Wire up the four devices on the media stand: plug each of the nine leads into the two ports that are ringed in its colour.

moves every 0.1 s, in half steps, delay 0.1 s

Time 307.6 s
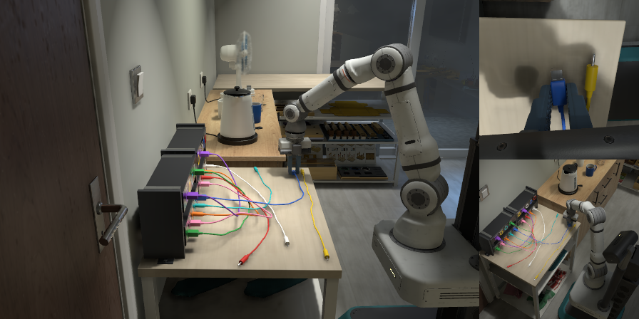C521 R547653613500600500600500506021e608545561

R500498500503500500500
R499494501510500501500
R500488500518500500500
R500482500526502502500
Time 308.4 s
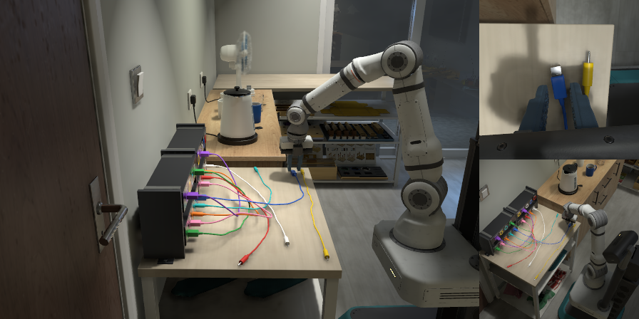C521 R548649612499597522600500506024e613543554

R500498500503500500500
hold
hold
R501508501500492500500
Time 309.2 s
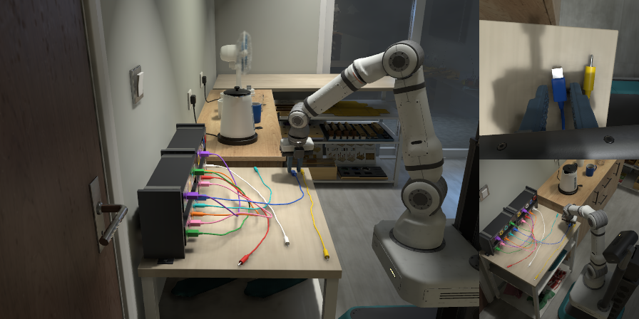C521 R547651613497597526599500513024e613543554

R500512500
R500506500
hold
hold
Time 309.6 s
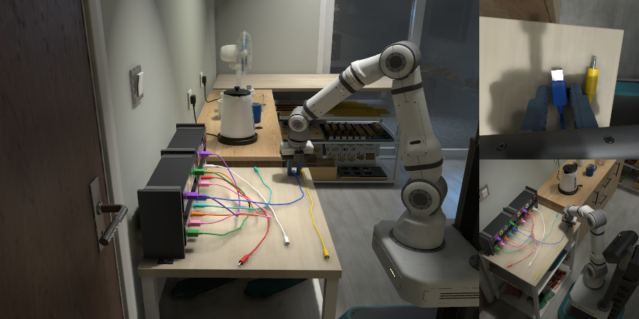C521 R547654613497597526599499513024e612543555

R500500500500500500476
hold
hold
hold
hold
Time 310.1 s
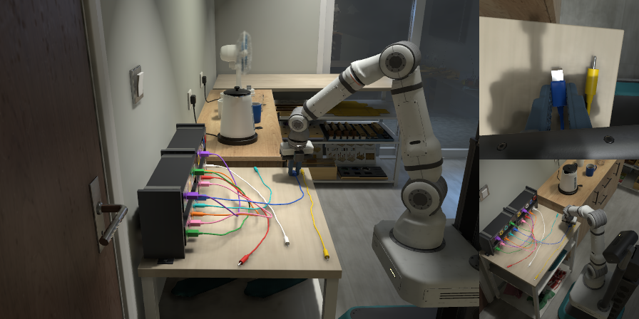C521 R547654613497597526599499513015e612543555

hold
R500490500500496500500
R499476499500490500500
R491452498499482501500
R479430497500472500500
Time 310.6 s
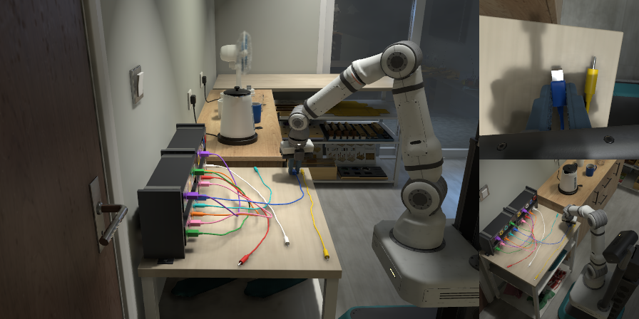C521 R547652613496597525599499517015e613543554

R466418496500464500500
R454418494500462500500
R444426490500462500500
R433436488500462500500
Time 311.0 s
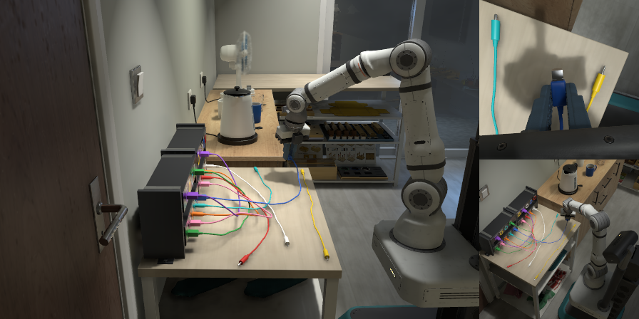C521 R541635612490597524592500540015e618541551

R423448487500462500500
R414458485500462500500
R410466483500462500500
R406472482499462501500
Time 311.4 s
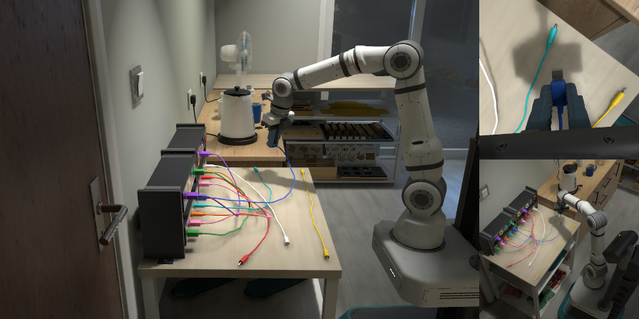C521 R525623609484597520576499564015e612543552

R404476484499462501500
R404480484499462501500
R403482482500462500500
R403482482501462501500
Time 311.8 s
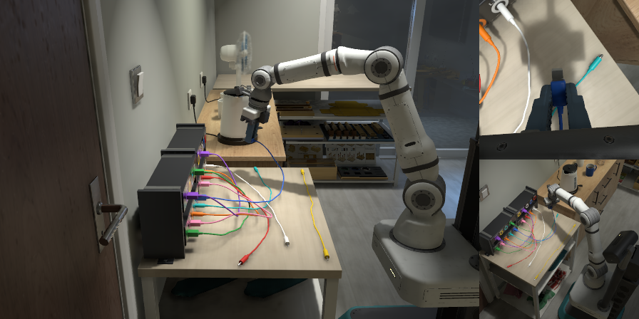C521 R504618606479597514555500583015e599548556

R408486482500460503500
R417492484499460501500
R431504487500464500500
R450516490500468500500
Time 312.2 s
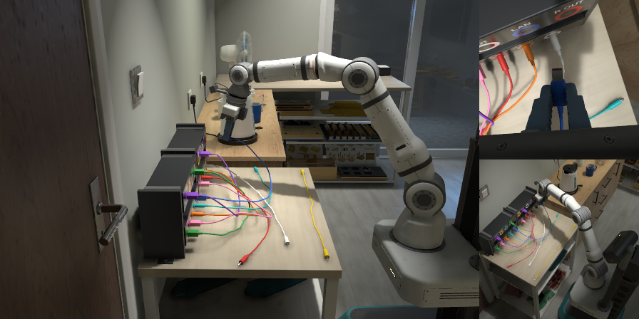C521 R484615602476597507528500596015e584556560

R468518493499472501500
R480516495499478501500
R487512496500486500500
R494504497501494501500
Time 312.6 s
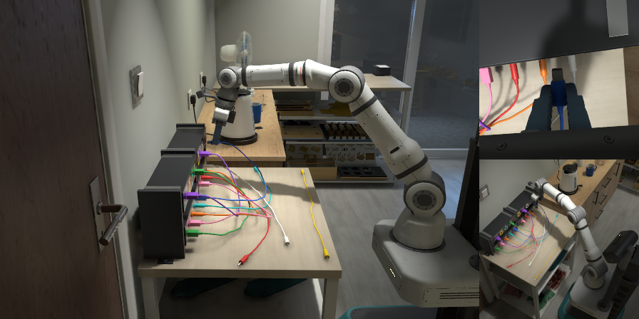C521 R476619600474597502508500600015e577562563

R500500500
R501498501500500500500
hold
hold
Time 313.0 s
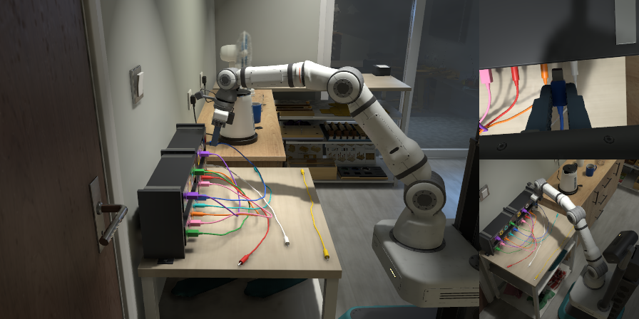C521 R475619600474597502505500600015e576562563

R501500499
R497502500500498500500
R493502499499496501500
R489502501
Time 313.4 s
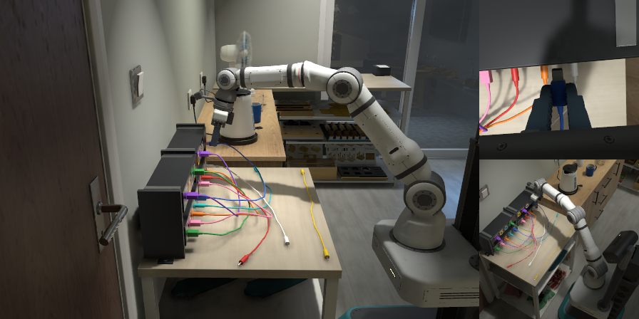C521 R475619600474597501504500600015e576563563

R489500501
R489498501
R489498501
R486500501
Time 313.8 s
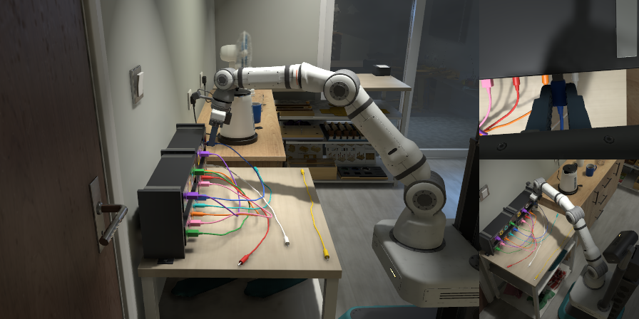C521 R473619600474597500503500600015e574564564

R486500501
R486500501
R482500500
R480502501
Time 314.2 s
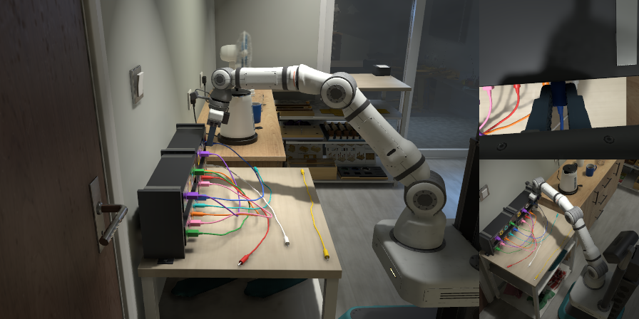C521 R471619600475597500503501600015e572566564

R480502501
hold
hold
R487502499
R492502500
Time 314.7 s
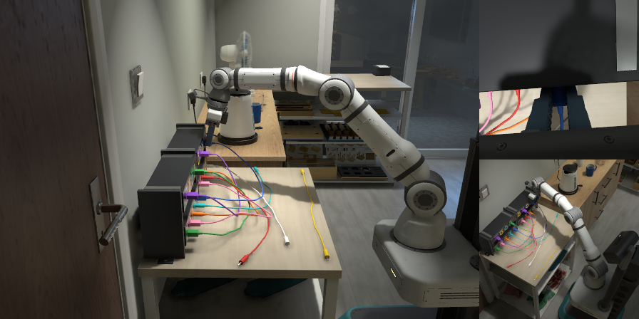C521 R471619600475597500503501600015e570568565

R496502499
R500500500
hold
R500500500
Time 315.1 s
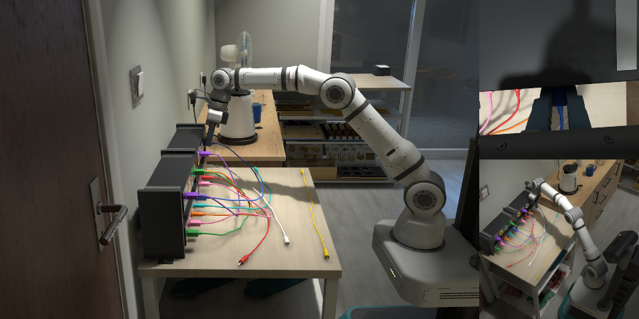C521 R470619600474597501503500600015e572567564

hold
hold
R500500500501500501510
R500500500501500501507
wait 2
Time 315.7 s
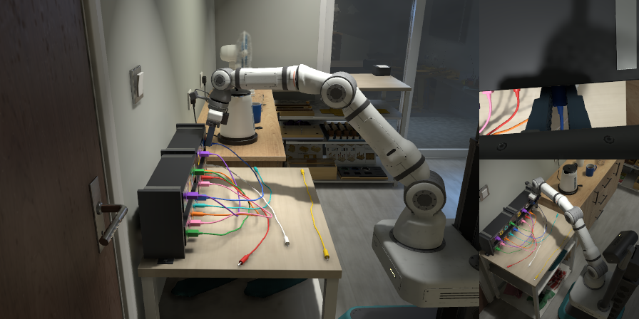C521 R470619600473596501503500600016e572566564

R503496500500498500500
R508484500500494500500
R518474492500488500500
R534470469500478500500
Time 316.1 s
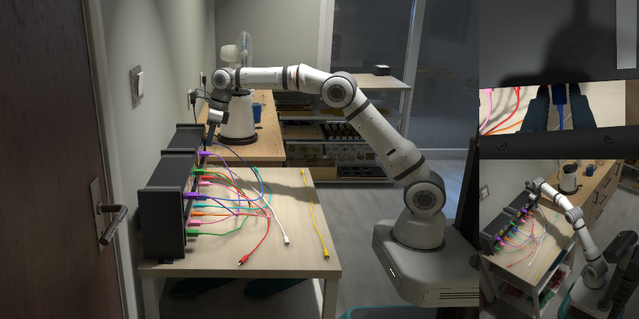C521 R471618600473596501501500600022e573566564

R544476443499470499500
R548488420500464500500
R549504407500462500500
R552508401499464499500
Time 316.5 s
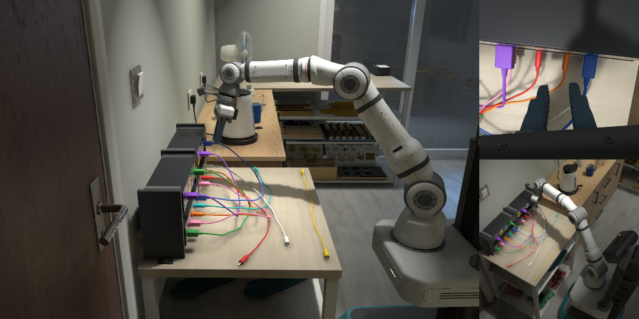C521 R479614589474596495481500598022e582557559

R552508401499464499500
R553508402500462500500
R553510402500462500500
R552512404499462499500
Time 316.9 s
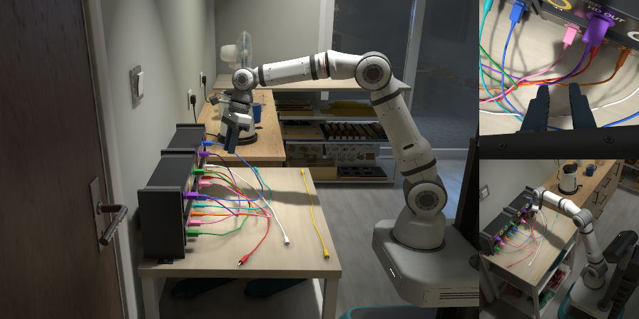C521 R490616568476596488455499589022e593549550

R549516404499462499500
R550518405499462499500
R552522407501462499500
R551528408501462499500
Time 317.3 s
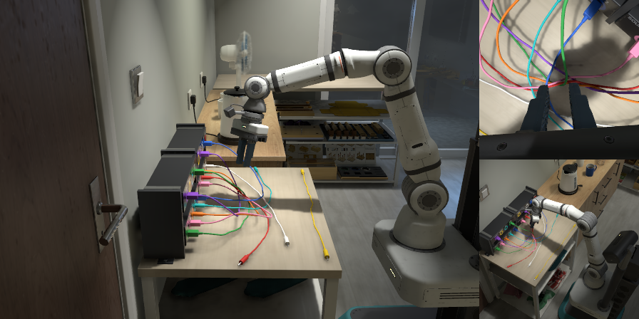C521 R501619547480596482431500573022e602545543

R551534411499462499500
R549538413499464499500
R551542414500464500500
R549548415500462500500
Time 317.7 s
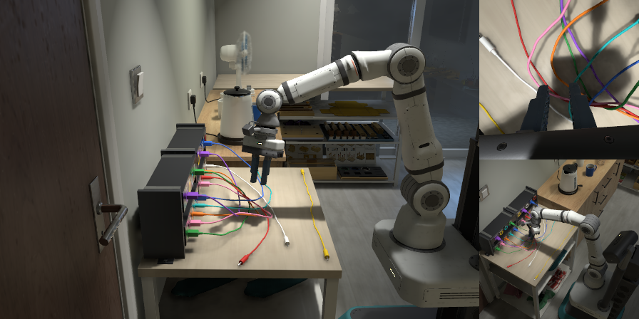C521 R511626527487597478414500551022e608543539

R550552418499462499500
R548554420499462499500
R544552424500464500500
R534548439500466500500
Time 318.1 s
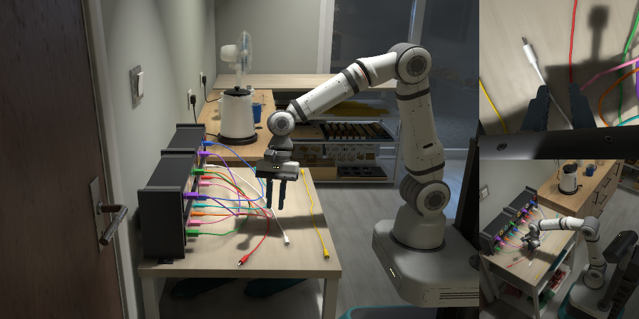C521 R521638509493597475403500525022e609542535

R522542455499470499500
R510534471499476499500
R505524483500484500500
R501512493500492500500
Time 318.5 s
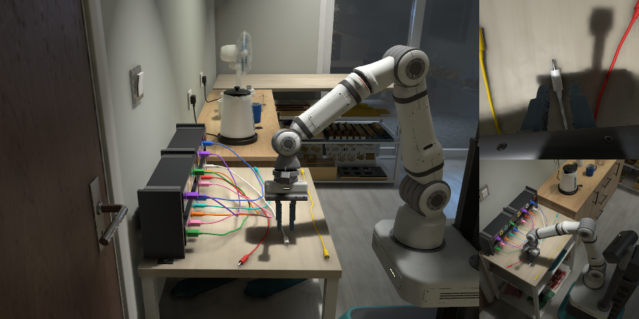C521 R526647498499597474400500503022e606544531

hold
hold
R500498500
hold
hold
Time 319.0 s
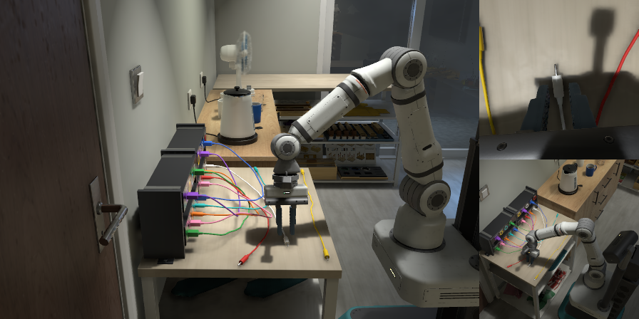C521 R527648497500597474400500499022e604544531

R501506499499498501500
R503514497499494501500
R503518497500494500500
R503518497
R501516499
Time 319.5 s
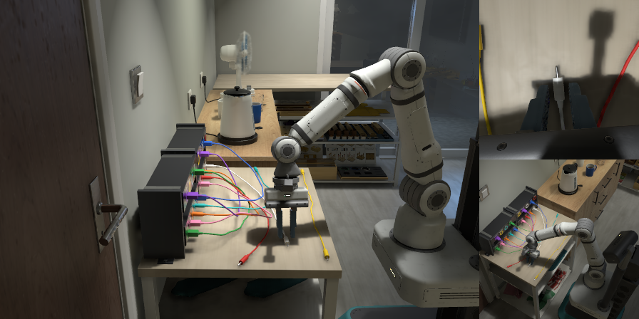C521 R527651497501597474400500496022e603545530

R500512500
hold
R500502500
R500500500500500500478
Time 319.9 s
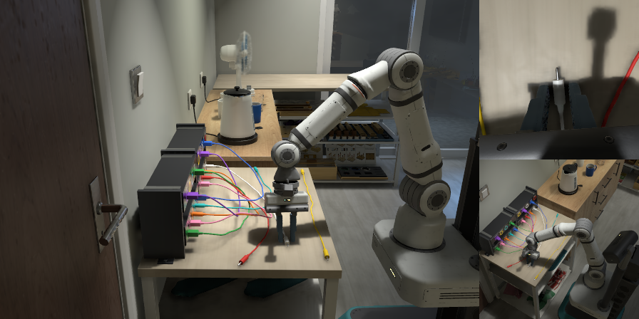C521 R527653497501597474400500496022e602545530

hold
hold
hold
R500500500
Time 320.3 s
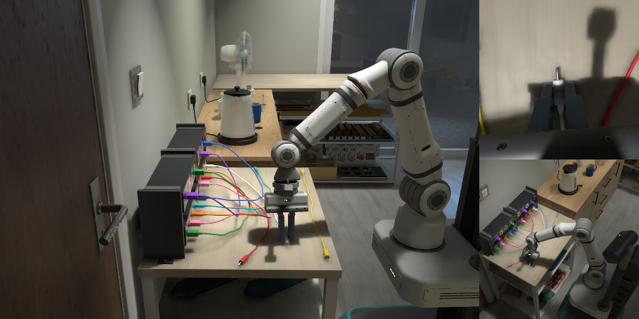C521 R527654497501597474400500496011e602545530

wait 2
R500490500500504500500
R499474501500512500500
R492448512500522500500
R483426525500532500500
